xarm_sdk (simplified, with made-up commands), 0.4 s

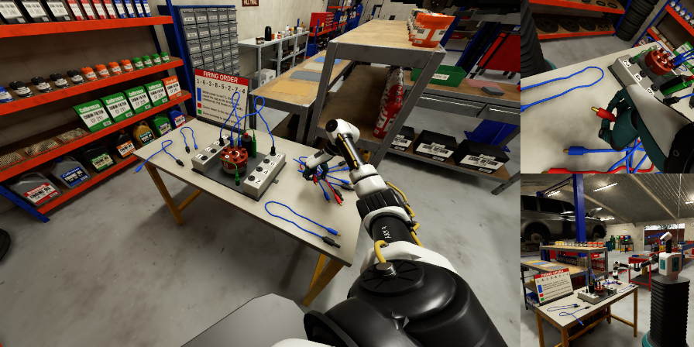R 423 -518 104, -19 -2 -98, 52 84 -12, 4, tips 18 33 107, 18 58 109, 6 46 61, -10 43 55, -22 43 50. Base. Head -30 42. Camera 77 -48 652, 62 -37 -69, -50 -87 1
arm.set_servo_cartesian([423.1, -517.6, 103.9, -173.2, -8.4, 147.3])
arm.set_gripper_position(33)
arm.move_thumb(18.1, 33.0, 106.5)
arm.move_index(18.2, 58.0, 108.9)
arm.move_middle(6.3, 45.6, 61.3)
arm.move_ring(-10.3, 43.4, 54.7)
arm.move_little(-22.3, 42.8, 49.7)
base.move(0.0, 0.0, 0.0)
head.move(-29.9, 42.1)

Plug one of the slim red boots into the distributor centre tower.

arm.set_servo_cartesian([467.5, -508.8, 193.3, -165.2, 6.3, 140.6])
arm.set_gripper_position(0)
arm.move_thumb(18.5, 42.8, 100.4)
arm.move_index(21.1, 43.0, 98.9)
arm.move_middle(6.3, 45.6, 62.3)
arm.move_ring(-10.3, 43.5, 55.9)
arm.move_little(-21.3, 41.8, 50.7)
